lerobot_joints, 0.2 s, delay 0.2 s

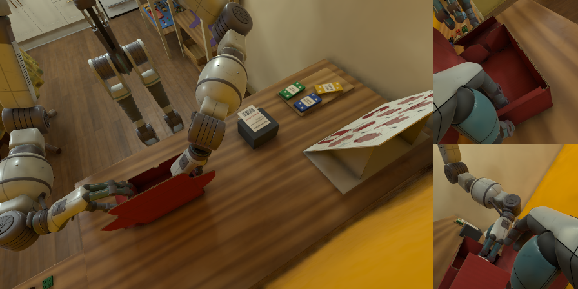R joints 24 24 -2 82 104 -83 -82, 619 -194 124, 12 68 -72, 12 71 69, 97, tips 20 -7 152, 30 111 155, 6 111 154. L joints 54 28 -60 83 72 -71 -50, 645 38 41, 1 16 -99, 1 99 16, 4, tips 22 -45 150, 30 -69 152, 7 -71 151. Torso joints 560. Base. Camera 952 35 688, -49 18 -85, 50 86 -11
{"right_j1.pos": 24.0, "right_j2.pos": 24.4, "right_j3.pos": -2.4, "right_j4.pos": 82.1, "right_j5.pos": 104.2, "right_j6.pos": -82.5, "right_j7.pos": -81.7, "right_grip.pos": 82, "right_thumb_x.pos": 20.3, "right_thumb_y.pos": -6.8, "right_thumb_z.pos": 152.1, "right_index_x.pos": 29.9, "right_index_y.pos": 110.7, "right_index_z.pos": 154.8, "right_middle_x.pos": 5.9, "right_middle_y.pos": 111.1, "right_middle_z.pos": 154.4, "left_j1.pos": 54.3, "left_j2.pos": 28.2, "left_j3.pos": -60.1, "left_j4.pos": 83.5, "left_j5.pos": 72.3, "left_j6.pos": -70.6, "left_j7.pos": -49.5, "left_grip.pos": 3, "left_thumb_x.pos": 21.8, "left_thumb_y.pos": -45.5, "left_thumb_z.pos": 150.3, "left_index_x.pos": 29.9, "left_index_y.pos": -68.8, "left_index_z.pos": 151.8, "left_middle_x.pos": 6.5, "left_middle_y.pos": -70.5, "left_middle_z.pos": 150.6, "t1.pos": 560.3, "forward.pos": 0.0, "left.pos": 0.0, "turn_left.pos": 0.0}

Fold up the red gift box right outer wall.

{"right_j1.pos": 24.3, "right_j2.pos": 23.2, "right_j3.pos": -2.1, "right_j4.pos": 80.5, "right_j5.pos": 105.6, "right_j6.pos": -83.0, "right_j7.pos": -83.3, "right_grip.pos": 68, "right_thumb_x.pos": 22.8, "right_thumb_y.pos": 10.8, "right_thumb_z.pos": 153.5, "right_index_x.pos": 29.9, "right_index_y.pos": 110.3, "right_index_z.pos": 154.6, "right_middle_x.pos": 5.9, "right_middle_y.pos": 111.4, "right_middle_z.pos": 154.4, "left_j1.pos": 54.2, "left_j2.pos": 27.9, "left_j3.pos": -60.3, "left_j4.pos": 82.8, "left_j5.pos": 72.3, "left_j6.pos": -70.2, "left_j7.pos": -50.2, "left_grip.pos": 0, "left_thumb_x.pos": 25.2, "left_thumb_y.pos": -72.1, "left_thumb_z.pos": 139.1, "left_index_x.pos": 29.3, "left_index_y.pos": -54.2, "left_index_z.pos": 145.8, "left_middle_x.pos": 6.6, "left_middle_y.pos": -66.0, "left_middle_z.pos": 149.0, "t1.pos": 558.8, "forward.pos": 0.0, "left.pos": 0.0, "turn_left.pos": 0.0}
